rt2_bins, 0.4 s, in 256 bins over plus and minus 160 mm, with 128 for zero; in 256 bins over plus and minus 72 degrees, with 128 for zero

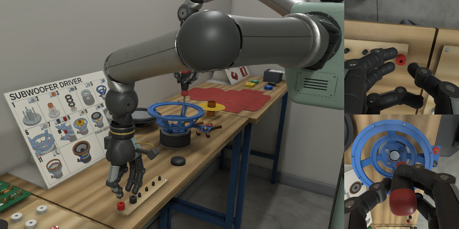R 505 -25 1106, -2 6 -100, -99 -11 2, 25, tips 0 -21 145, 23 2 141, 0 22 145, -23 3 143. L 431 465 922, -1 0 -100, 1 100 0, 18, tips 0 18 145, 23 -15 147, 0 -17 146, -23 20 108. Base. Camera -15 1076 1380, 43 -84 -32, -88 -47 3

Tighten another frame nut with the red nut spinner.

0 127 127 128 128 128 101 235 128 128 128 128 124 127 128 128 128 128 127 127 128 128 128 128 128 128 219 128 128 128 128 128 128 128 128 128 128 128 128 128 128 128
